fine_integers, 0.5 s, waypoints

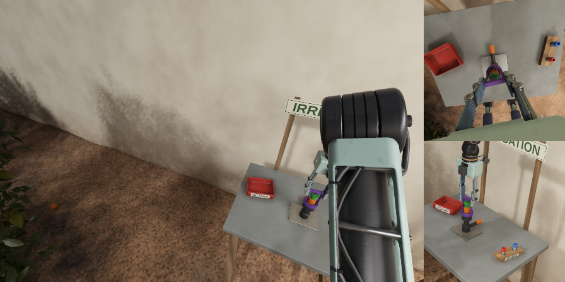R 589 0 954, 0 0 -100, 14 -99 0, 50. Base. Camera -2 172 1555, 72 34 -61, 43 -90 0
58906,-36,95354,-31335,-2144,-28,4962,0,0,0

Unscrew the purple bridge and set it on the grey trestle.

58907,6,95392,-27304,-15521,-8,3762,-33,12,-2
